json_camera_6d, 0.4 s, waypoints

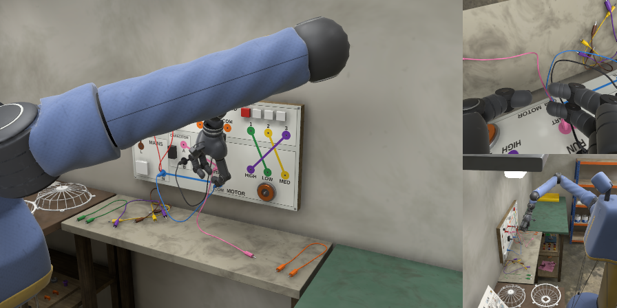R -68 77 1465, -8 80 60, -66 -49 56, 20, tips 0 -22 159, 15 21 160, -15 21 160. Base. Camera 1526, -1 -96 -29
{"arm": {"position": [-0.068, 0.077, 1.465], "rotation": [-0.743, 0.357, -0.566, -0.665, -0.490, 0.564], "gripper": 0.020, "thumb": [0.000, -0.022, 0.159], "index": [0.015, 0.021, 0.160], "middle": [-0.015, 0.021, 0.160]}, "base": [0.000, 0.000, 0.000]}

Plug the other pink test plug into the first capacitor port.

{"arm": {"position": [-0.011, 0.140, 1.414], "rotation": [-0.994, 0.109, -0.018, -0.065, -0.448, 0.892], "gripper": 0.021, "thumb": [0.000, -0.022, 0.159], "index": [0.015, 0.021, 0.160], "middle": [-0.015, 0.022, 0.160]}, "base": [0.000, 0.000, 0.000]}
